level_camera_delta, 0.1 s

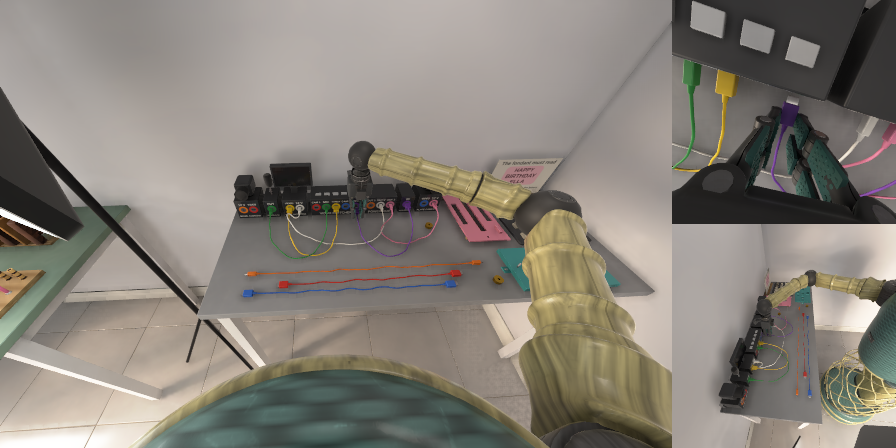R 81 581 654, 0 100 2, 100 0 6, 19. Base. Camera 644, 0 71 71, 100 0 0

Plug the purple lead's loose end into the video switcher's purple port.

R499499508500500500481 B500500500
